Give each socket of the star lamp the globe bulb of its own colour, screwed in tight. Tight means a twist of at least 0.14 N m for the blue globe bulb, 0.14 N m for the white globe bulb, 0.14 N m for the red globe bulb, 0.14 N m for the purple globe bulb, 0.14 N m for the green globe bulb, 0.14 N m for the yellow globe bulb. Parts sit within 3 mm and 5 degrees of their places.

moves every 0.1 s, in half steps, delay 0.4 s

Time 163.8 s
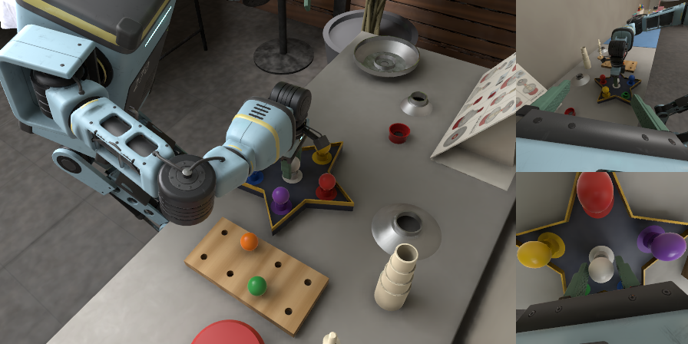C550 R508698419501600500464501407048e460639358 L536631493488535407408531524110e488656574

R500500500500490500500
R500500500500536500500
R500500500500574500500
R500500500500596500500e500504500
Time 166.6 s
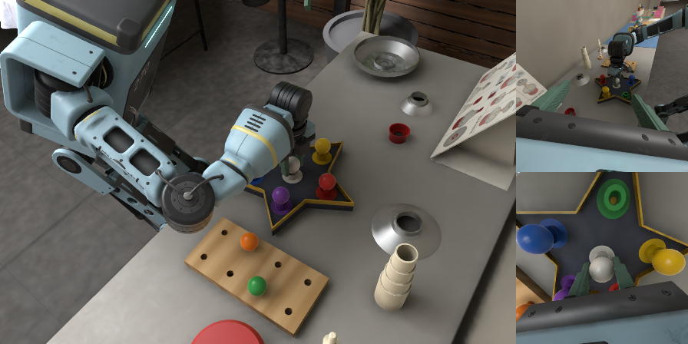C550 R509698419501600500576499565038e457654362 L536631493488535407408531524110e488656574

hold
hold
hold
R499500499500504500522
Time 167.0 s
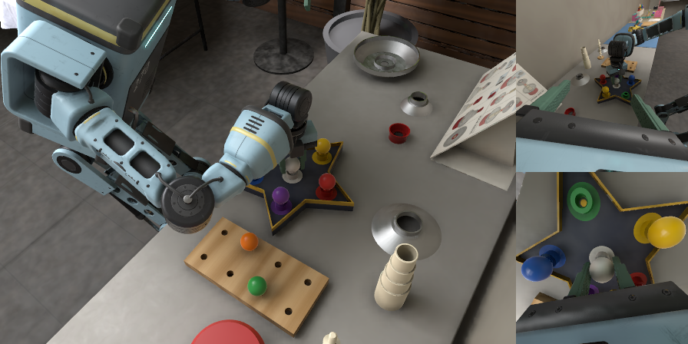C550 R509698420501600500597499524038e457657363 L536631493488535407408531524110e488656574

hold
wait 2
R501498501500498500500
R501494501500496500500
R501486501501482499500
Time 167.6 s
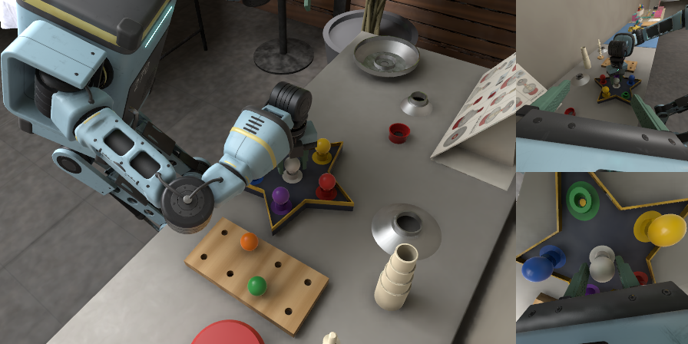C550 R508699419501600500598499522055e456657363 L536631493488535407408531524110e488656574

R501478501502462493500
R504468501502444482500
R508456500503430466500
R511446497501422449500
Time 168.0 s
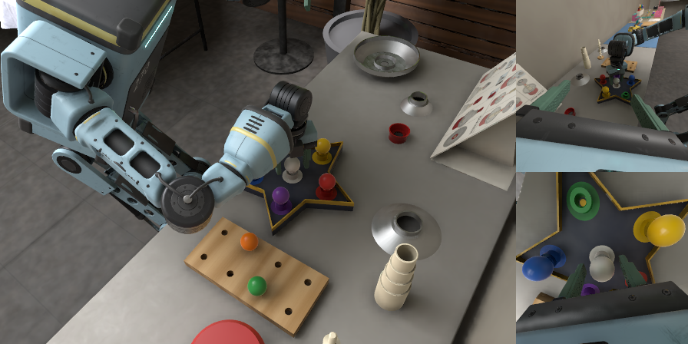C550 R509698419501600500597499523060e457656363 L536631493488535407408531524110e488656574

R511438489497422433500
R507442470490426426500
R498456449480430425500e381474412
R490470435471434433500
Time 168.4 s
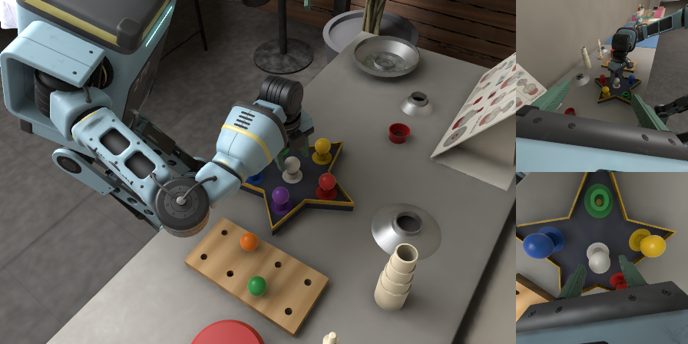C550 R510691420515599504579485559060e454652358 L536631493488535407408531524110e488656574

R484484429461438446500
R481492426452442460500
R480498425447444471500
R480500425442446478500
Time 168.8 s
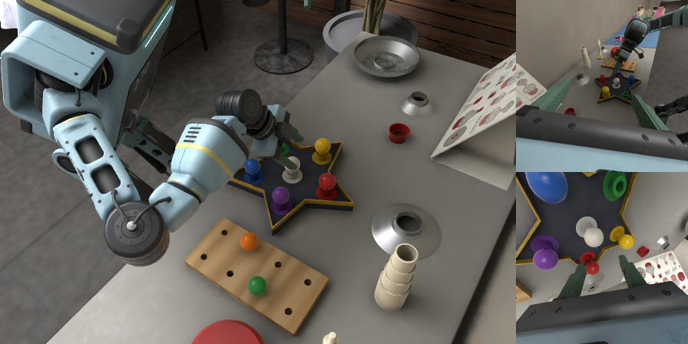C550 R511679413558579518519465592060e435647341 L536631493488535407408531524110e488656574

R478500423442446481500
R478498426442448481500
R480500428444450482500
R481502432445452484500
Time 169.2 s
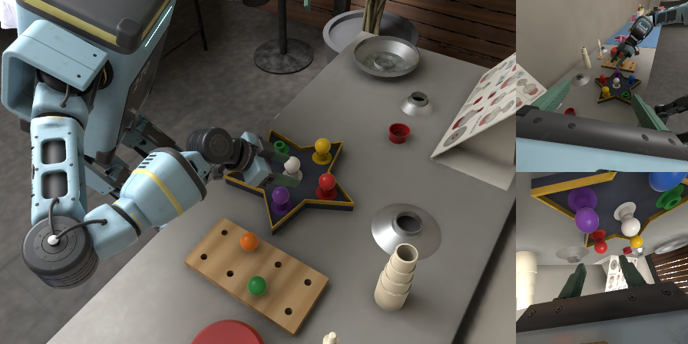C550 R507676397573564524468501595060e412638330 L536631493488535407408531523110e488656574

R481500435448454484500
R481500438449454485500
R481502440452456491500
R481502443453458498500
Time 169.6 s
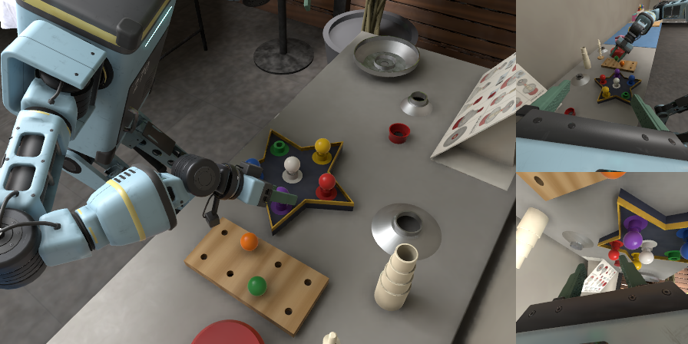C550 R502676381573564524439544566060e397628327 L536631493488535407408531524110e488656574

R482502445452458502500
R480508445452454513500
R477510442449450525500
R474516442444442537500
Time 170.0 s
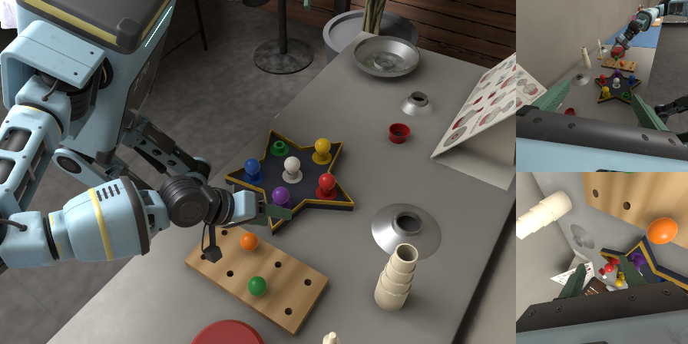C550 R498676367572565524430569521060e388623327 L536631493488535407408531524110e488656574

R471524442443432550500
R472530452451428556500e581522497
R476534467460426553500
R483530480471438542500
